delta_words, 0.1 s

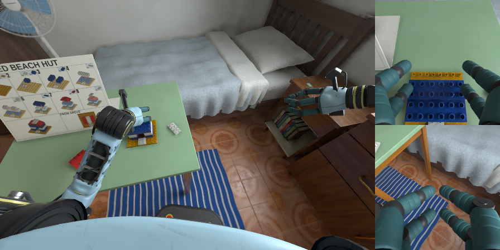R 369 357 350, -53 67 52, 70 0 71, 4, tips 19 -10 131, 19 10 131, -19 11 131, -19 -11 131. L -209 436 362, -12 70 70, 98 0 18, 66, tips 19 40 131, 19 -42 131, -19 -43 131, -19 41 131. Base. Camera 1261, 0 81 58, 100 0 0

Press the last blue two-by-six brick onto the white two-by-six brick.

R right 0 tipaway 0 open 1t500500500i500500500m500500500r500499500 L right 0 tipaway 0 close 20t500490500i500512500m500512500r500489500 B500500500
